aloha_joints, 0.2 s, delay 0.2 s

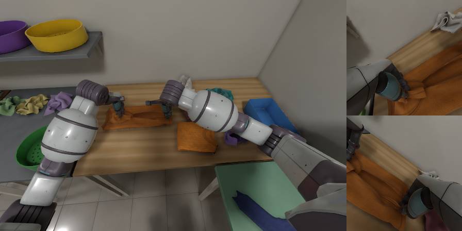R joints 62 35 -51 114 24 -93 61, 671 -104 31, -11 1 -99, 98 -14 -11, 0, tips 21 47 154, 30 63 155, 6 60 153. L joints 54 26 -29 105 25 -88 25, 739 149 41, -9 2 -100, -99 14 9, 0, tips 20 -51 154, 32 -65 155, 3 -62 155. Torso joints 465. Base. Head -14 51. Camera 198 -19 618, 61 -15 -78, -24 -97 0
[0.944, 0.456, -0.507, 1.838, 0.431, -1.535, 0.440, 0.00, 0.020, -0.051, 0.154, 0.032, -0.065, 0.155, 0.003, -0.062, 0.155, 1.083, 0.612, -0.894, 1.992, 0.426, -1.624, 1.073, 0.00, 0.021, 0.047, 0.154, 0.030, 0.063, 0.155, 0.006, 0.060, 0.153, 0.465, 0.000, 0.000, 0.000, -0.247, 0.894]

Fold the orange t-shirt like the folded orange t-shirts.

[0.944, 0.456, -0.507, 1.838, 0.431, -1.536, 0.441, 0.19, 0.021, -0.029, 0.154, 0.030, -0.086, 0.154, 0.006, -0.084, 0.155, 1.083, 0.612, -0.894, 1.992, 0.425, -1.625, 1.074, 0.08, 0.021, 0.037, 0.153, 0.030, 0.080, 0.154, 0.006, 0.074, 0.153, 0.465, 0.000, 0.000, 0.000, -0.247, 0.894]
